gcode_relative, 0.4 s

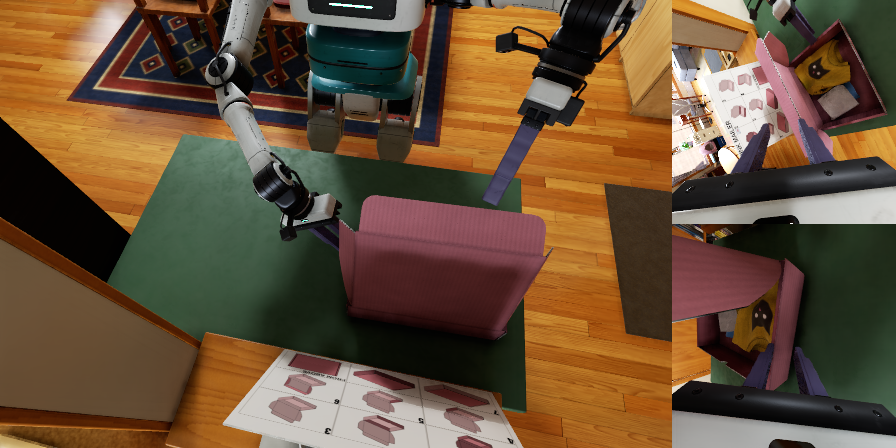R 594 79 74, 1 56 -83, 3 -83 -56, 37. L 608 324 391, 57 -21 -79, -74 27 -61, 53. Base. Camera 986 180 903, -46 -15 -87, -22 97 -5

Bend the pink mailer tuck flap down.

T1 G91 G1 X0.0 Y0.0 Z0.0 A0.0 B0.0 C0.0 S36.4
T2 G91 G1 X11.0 Y33.0 Z0.1 A0.1 B0.4 C-3.7 S55.9
